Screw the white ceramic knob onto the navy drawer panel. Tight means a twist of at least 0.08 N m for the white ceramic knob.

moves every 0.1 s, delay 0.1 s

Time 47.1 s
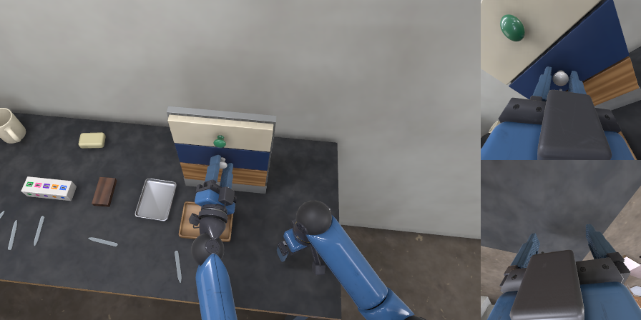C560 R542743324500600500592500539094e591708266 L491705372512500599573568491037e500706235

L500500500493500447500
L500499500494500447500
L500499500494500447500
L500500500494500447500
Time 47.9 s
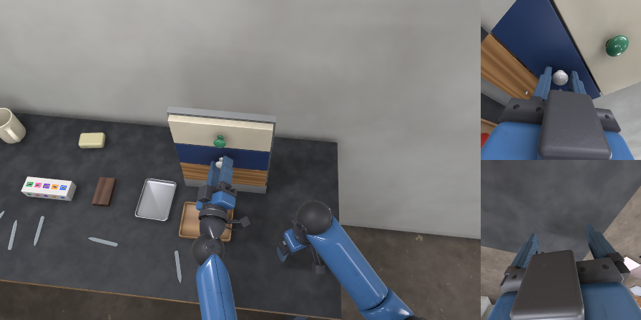C560 R542743324500600500592500539094e591708266 L491705372512499599562422492037e500706235

L500499500493500447500
L500500500494500447500
L500500500494500447500
L500500500494500447500
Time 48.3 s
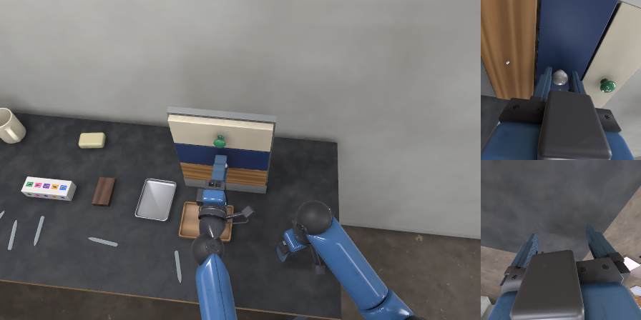C560 R542743324500600500592500539094e591708266 L491705372512500599485401502037e500706235

L500499500494500447500
L500499499494500447500
L500499499494500447500
L500500500493500447500
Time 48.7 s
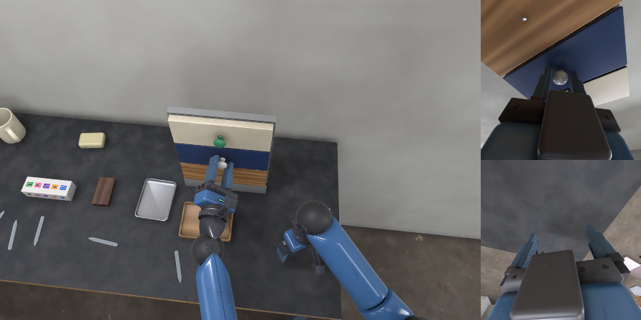C560 R542743324500600500592500539094e591708266 L491705372512500599418444510037e500706235

L500500500493500448500
L500499500494500447500
L500500500494500447500
L500500500494500447500
